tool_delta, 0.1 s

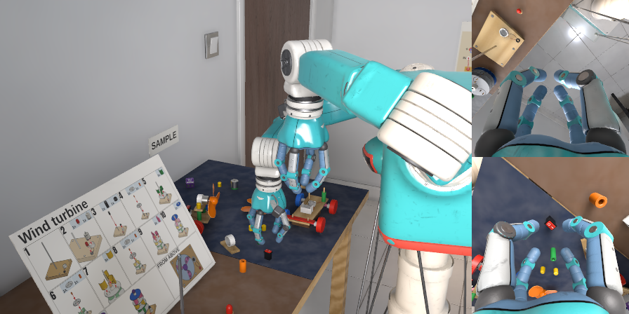R 72 619 1041, 1 100 -1, -81 1 58, 44, tips 0 -28 124, 29 0 123, 0 30 123, -30 0 123. L 110 362 781, -1 100 1, 48 0 88, 18, tips 0 16 123, 16 0 124, 0 -16 123, -16 0 124. Base. Camera 689, 0 37 93, 100 1 0

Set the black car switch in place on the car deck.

R499501520500501502490t500507500i494500500m500495500r505500500 L500500500500500500501t500500500i500500500m500500500r500500500 B500500500
